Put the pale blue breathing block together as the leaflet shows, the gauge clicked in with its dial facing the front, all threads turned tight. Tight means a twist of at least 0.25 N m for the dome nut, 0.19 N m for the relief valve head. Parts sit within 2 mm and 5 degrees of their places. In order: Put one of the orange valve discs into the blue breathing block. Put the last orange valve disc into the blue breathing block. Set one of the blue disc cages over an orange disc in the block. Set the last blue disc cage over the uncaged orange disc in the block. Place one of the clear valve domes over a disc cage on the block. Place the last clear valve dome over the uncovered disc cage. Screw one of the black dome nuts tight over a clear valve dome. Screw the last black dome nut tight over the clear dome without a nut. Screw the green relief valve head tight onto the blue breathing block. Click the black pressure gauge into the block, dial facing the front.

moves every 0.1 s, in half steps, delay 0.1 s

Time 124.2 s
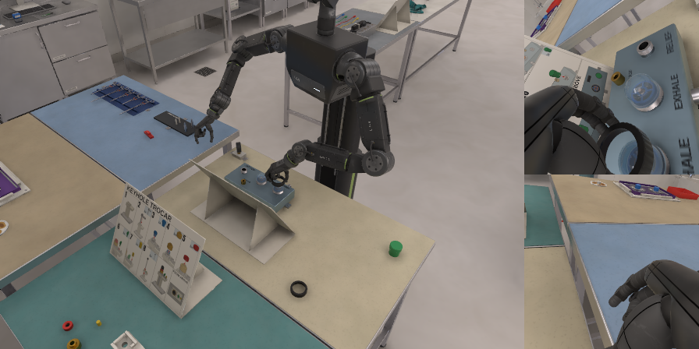C540 R434749603507588454401500485033t513508604i513570605m505537562r492534555l482533550e481675688 L518761547500600500599500486052t513496605i520431605m506431605r491465548l482465544e603704503

L502526502
L502534502
L502534500500498500500
L502526500500484500500
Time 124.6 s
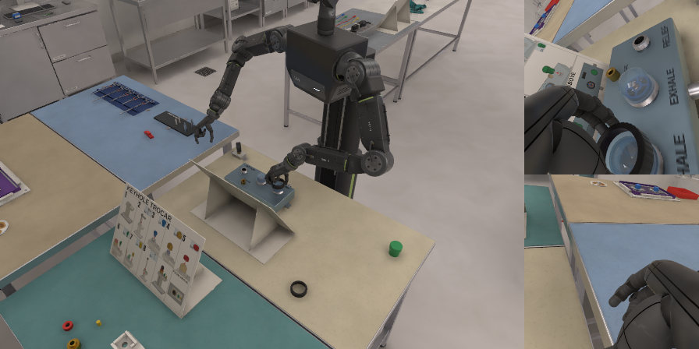C540 R434749603507588454401500485033t513508604i513570605m505537562r492534555l482533550e481675688 L517765547500600500599500486052t513496605i520431605m506431605r491465548l482465544e603705504

L502516500500468500500
L504508500500456500500
L504506498500452500500e514526549
L504504498498452500500
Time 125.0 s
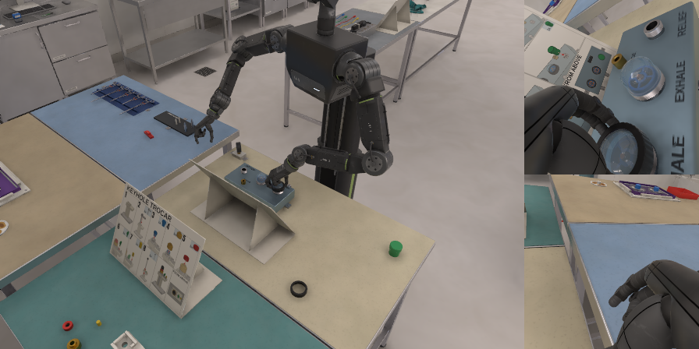C540 R434749603507588454401500485033t513508604i513570605m505537562r492534555l482533550e481675688 L518768547500600501600500506052t513496605i520431605m506431605r491465548l482465544e605708510

L502506500498452500500
L502506498498452502500
L502506500500456502500
L504508500500470500500
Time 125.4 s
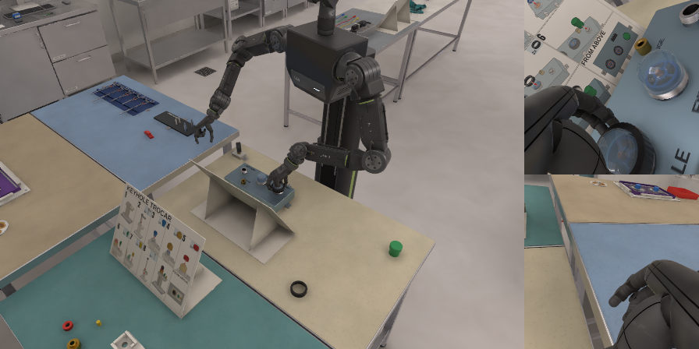C540 R434749603507588454401500485033t513508604i513570605m505537562r492534555l482533550e481675688 L517770546500600500594500535052t513496605i520431605m506431605r491465548l482465544e607713520

L504508500498484500500
hold
hold
L502502498500500500500
